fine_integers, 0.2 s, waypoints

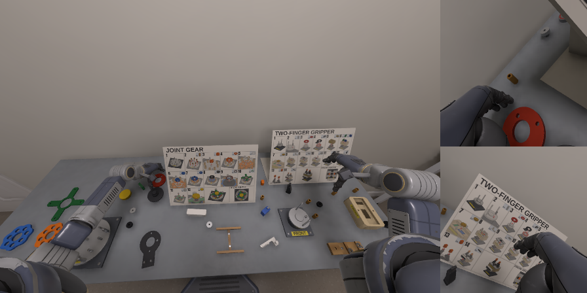R 407 -443 251, 17 -3 -98, 97 -18 18, 96, tips 15 -12 123, 21 106 124, 4 106 125, -13 107 122, -28 104 102. L 565 320 27, 0 0 -100, -96 28 0, 96, tips 15 11 123, 21 -104 125, 4 -106 125, -13 -106 122, -28 -104 102. Base. Head -3 46. Camera 113 -4 726, 69 -3 -72, -5 -100 0
40689,-44266,25077,23047,19242,1716,9600,1495,-1204,12306,2111,10565,12424,395,10633,12532,-1255,10669,12163,-2814,10436,10223,56472,31956,2693,18852,-25128,-74,9600,1469,1093,12293,2089,-10405,12478,439,-10570,12500,-1265,-10594,12161,-2783,-10407,10238,0,0,0,-492,7997

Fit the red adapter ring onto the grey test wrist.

40678,-44267,25091,23036,19237,1720,9600,1492,-1200,12307,2113,10562,12425,393,10631,12533,-1256,10666,12164,-2815,10434,10224,56532,31929,1544,18855,-25143,110,9600,1473,1044,12342,2117,-10444,12451,444,-10585,12499,-1263,-10548,12154,-2773,-10422,10244,-12,-6,0,-491,7997
